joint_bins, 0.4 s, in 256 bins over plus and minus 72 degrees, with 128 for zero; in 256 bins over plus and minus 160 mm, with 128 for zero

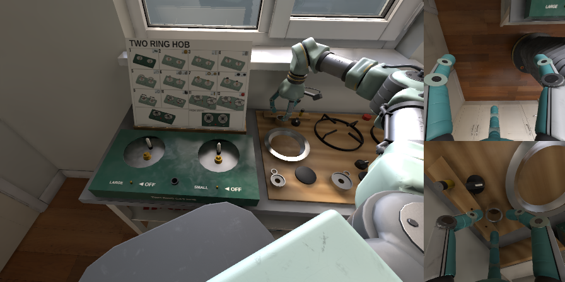R joints 82 67 -86 73 -124 103 64, 495 -545 70, 2 -1 -100, -1 100 -1, 48, tips 0 -32 146, 27 16 146, -28 16 147. L joints 125 64 -104 106 -117 129 -94, 419 369 286, 0 0 -100, 0 -100 0, 142, tips 0 82 147, 71 -41 147, -71 -41 147. Torso joints 305. Base. Head -25 49. Camera 96 -34 557, 59 -28 -75, -43 -90 0

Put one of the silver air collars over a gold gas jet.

123 127 129 127 129 123 130 86 128 128 128 128 128 128 128 128 128 128 128 128 128 128 128 128 255 128 128 128 128 128 128 128 128 128 128 128 128 128 128 128
